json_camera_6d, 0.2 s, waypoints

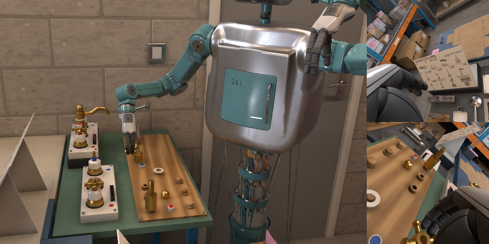R -203 104 1489, -2 94 34, 11 34 -93, 28, tips 15 25 124, 20 67 125, 5 68 126. L 311 -131 883, -3 94 34, 61 -25 75, 96, tips 15 12 123, 21 -106 124, 4 -106 125. Base. Camera 696, 3 -94 -34
{"right": {"position": [-0.203, 0.104, 1.489], "rotation": [0.994, -0.015, 0.110, 0.109, 0.343, -0.933], "gripper": 0.028, "thumb": [0.015, 0.025, 0.124], "index": [0.020, 0.067, 0.125], "middle": [0.005, 0.068, 0.126]}, "left": {"position": [0.311, -0.131, 0.883], "rotation": [-0.795, -0.227, 0.563, 0.606, -0.254, 0.753], "gripper": 0.096, "thumb": [0.015, 0.012, 0.123], "index": [0.021, -0.106, 0.124], "middle": [0.004, -0.106, 0.125]}, "base": [0.000, 0.000, 0.000]}

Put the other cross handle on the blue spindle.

{"right": {"position": [-0.292, 0.084, 1.418], "rotation": [0.924, 0.155, -0.349, -0.381, 0.304, -0.873], "gripper": 0.013, "thumb": [0.016, 0.035, 0.122], "index": [0.021, 0.062, 0.124], "middle": [0.004, 0.064, 0.124]}, "left": {"position": [0.312, -0.131, 0.883], "rotation": [-0.795, -0.227, 0.562, 0.606, -0.251, 0.755], "gripper": 0.096, "thumb": [0.015, 0.012, 0.123], "index": [0.021, -0.106, 0.124], "middle": [0.004, -0.106, 0.125]}, "base": [0.000, 0.000, 0.000]}
